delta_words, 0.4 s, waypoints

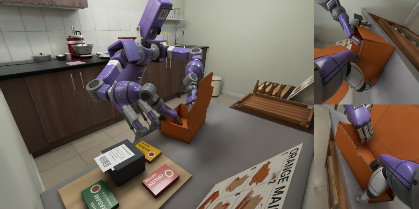R 60 460 697, -1 100 -2, 100 1 -3, 73, tips 15 3 125, 21 91 125, 4 91 125, -12 91 122. L 228 439 799, 49 76 -42, 58 7 81, 32, tips 15 -27 123, 21 -75 125, 4 -74 125, -12 -71 121. Base. Camera 1238, 0 43 90, 100 0 0

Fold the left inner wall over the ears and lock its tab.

R left 5 down 19 tipaway 1 tipleft 4 open 2t500500500i500500500m498504503r500500500 L right 2 down 1 near 1 tipaway 0 close 26t501490498i500512498m500506499r500504500 B500500500
